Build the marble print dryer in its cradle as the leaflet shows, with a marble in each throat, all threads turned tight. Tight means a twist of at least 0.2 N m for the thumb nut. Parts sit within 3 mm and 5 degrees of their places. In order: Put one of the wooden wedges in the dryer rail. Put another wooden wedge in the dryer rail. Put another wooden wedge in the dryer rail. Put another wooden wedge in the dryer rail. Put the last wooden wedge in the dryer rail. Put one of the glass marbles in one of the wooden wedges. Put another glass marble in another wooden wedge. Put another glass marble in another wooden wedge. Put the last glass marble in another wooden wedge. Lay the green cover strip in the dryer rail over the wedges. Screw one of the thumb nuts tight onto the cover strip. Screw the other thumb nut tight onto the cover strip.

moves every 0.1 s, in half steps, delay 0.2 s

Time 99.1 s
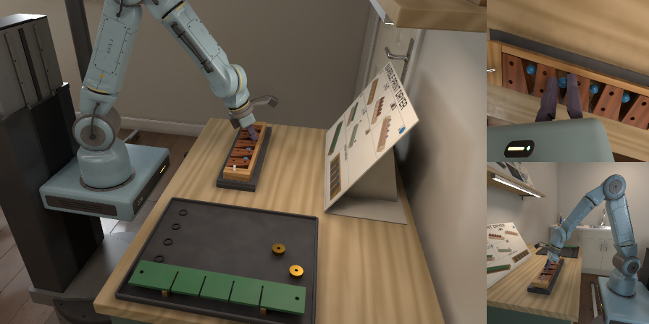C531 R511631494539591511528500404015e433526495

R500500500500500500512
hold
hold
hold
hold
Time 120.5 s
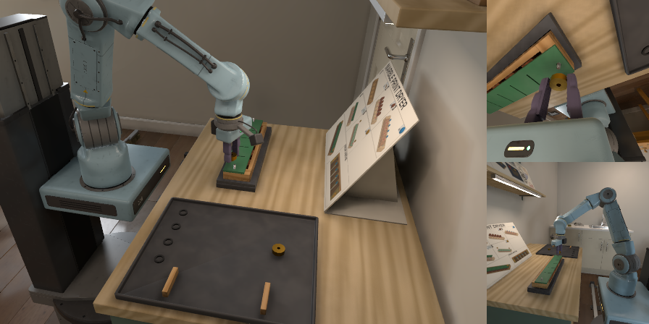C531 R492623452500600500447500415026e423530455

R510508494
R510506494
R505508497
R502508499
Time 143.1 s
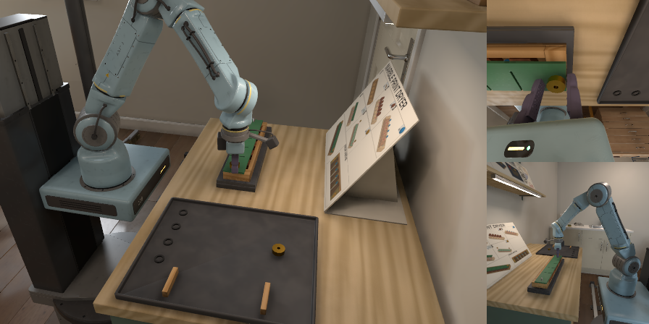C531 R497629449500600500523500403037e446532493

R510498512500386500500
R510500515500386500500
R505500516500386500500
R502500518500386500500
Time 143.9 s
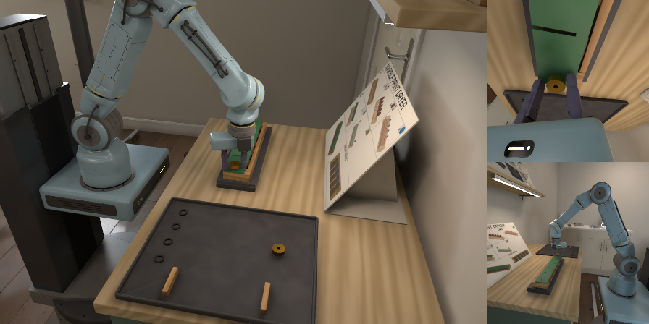C531 R500629455500600500592500539037e440530484

R486500509500390500500
R484500505500390500500
R483500504500392500500
R484500501500394500500
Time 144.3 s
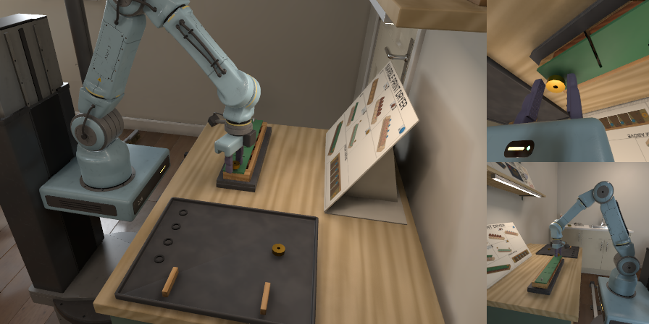C531 R497629457500600500533500594037e436528480

R485500495500396500500
R486500492500396500500
R487500491500396500500
R491500489500398500500
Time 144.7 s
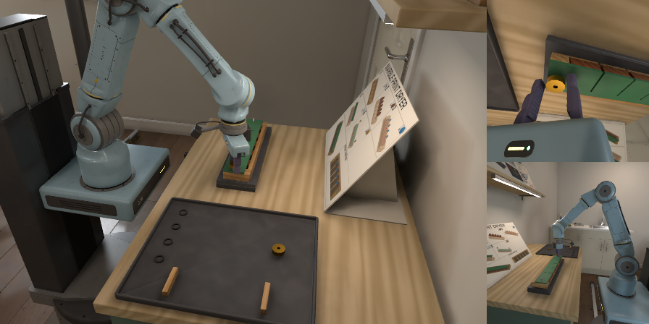C531 R494629457500600500454500589037e433527476

R491498486500396500500
R493498485500396500500
R498500485502396499500
R502500485502398499500
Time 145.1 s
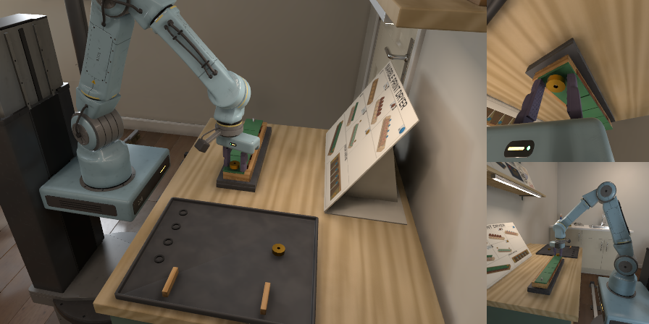C531 R492629454500600500405500531037e430527472

R504500483500398500500
R505500485500398500500
R510502489500402500500
R513500494500410500500
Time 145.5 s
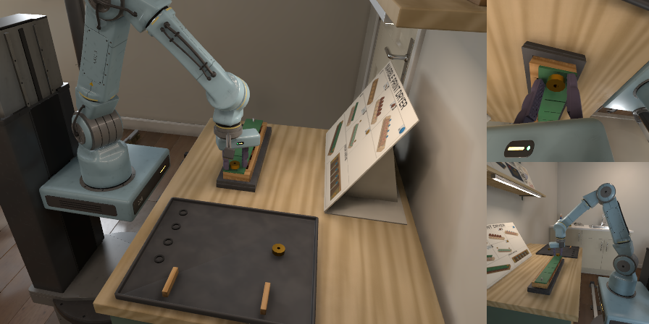C531 R492629451500600500411500455037e429528467

R510500501500440500500e497508473
R506500501500476500463e496506479
R501500502500496500500
R501500502
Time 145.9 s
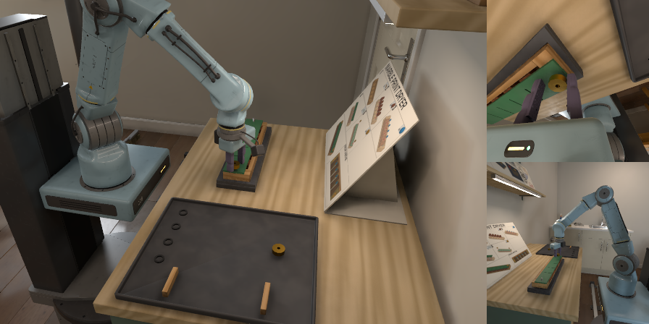C531 R494629450500600500448500415037e429530461

hold
hold
hold
R497500502500536500500
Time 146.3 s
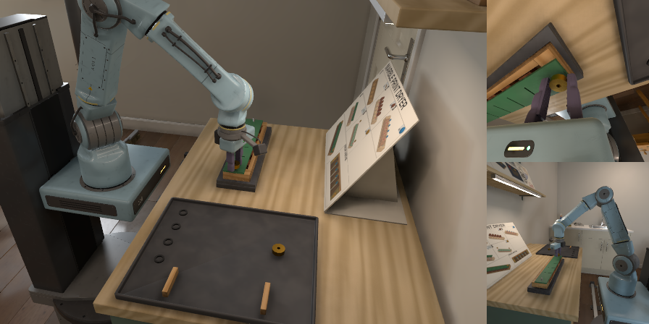C531 R494629450500600500448500415026e429530461

R493500504500572500500
R493500507500592500500
R494500509500602500500
R496500512500604500500
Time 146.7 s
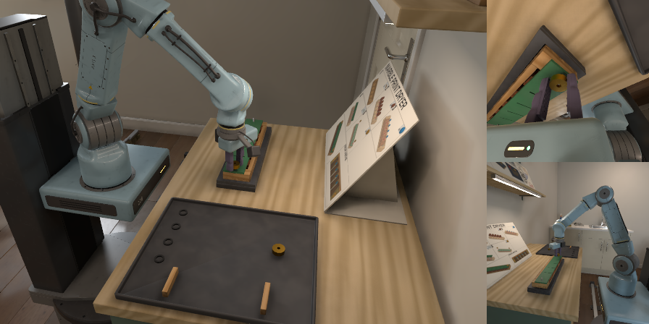C531 R493629451500600500421500438025e430529465

R498500511500604500500
R500502512500606500500
R503502512500606500500
R505502511500608500500
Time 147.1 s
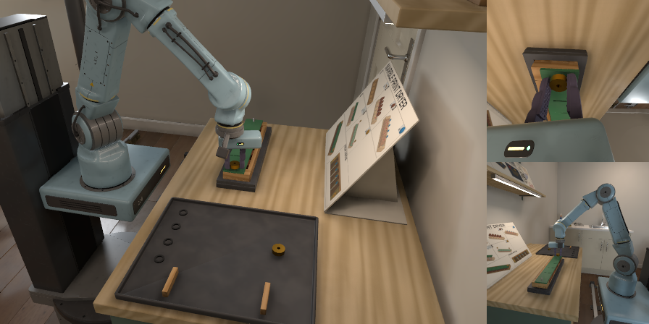C531 R493629453500600500401500512025e431528470

R506502510500606500500
R510502508500606500500
R512502507500608500500
R512502504500606500500
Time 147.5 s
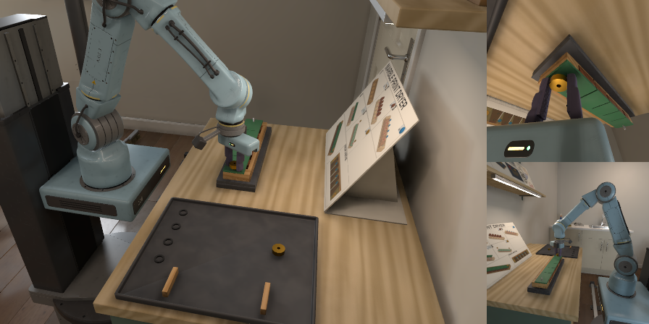C531 R494629456500600500440500580025e433528475

R513502501500606500500
R512502500500606500500
R512502497500608500500
R511502495500610500500
